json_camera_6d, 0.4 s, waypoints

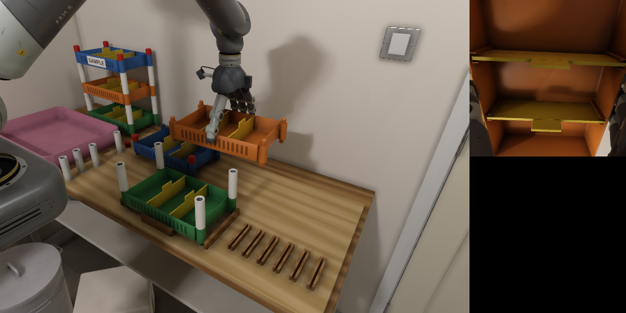R -17 -96 885, -2 86 50, 47 -44 77, 152, tips 0 -103 170, 30 100 172, 0 100 172, -30 100 172. Camera 1422, 3 -87 -50
{"arm": {"position": [-0.017, -0.096, 0.885], "rotation": [-0.885, -0.251, 0.392, 0.465, -0.438, 0.769], "gripper": 0.152, "thumb": [0.000, -0.103, 0.170], "index": [0.030, 0.100, 0.172], "middle": [0.000, 0.100, 0.172], "ring": [-0.030, 0.100, 0.172]}}

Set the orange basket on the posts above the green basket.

{"arm": {"position": [-0.098, -0.089, 0.830], "rotation": [-0.865, -0.274, 0.420, 0.500, -0.415, 0.760], "gripper": 0.152, "thumb": [0.000, -0.081, 0.179], "index": [0.030, 0.088, 0.178], "middle": [0.000, 0.087, 0.178], "ring": [-0.030, 0.090, 0.177]}}
